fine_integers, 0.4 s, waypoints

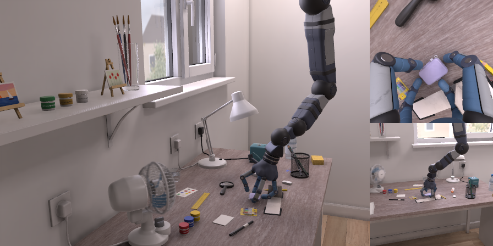R 136 170 16, 31 19 -93, -79 -49 -37, 49, tips 0 -33 134, 43 0 147, 0 32 133, -43 0 147. Base. Camera -613 1349 599, 67 -71 -20, -73 -68 -3
13592,16987,1577,-24465,13614,-2621,4912,0,-3270,13360,4342,32,14671,-12,3243,13308,-4312,-3,14672,0,0,0

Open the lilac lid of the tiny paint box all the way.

13704,17098,1766,-25004,14060,-2145,4962,0,-3274,13358,4238,-68,14592,-2,3293,13357,-4297,-3,14592,5,0,2
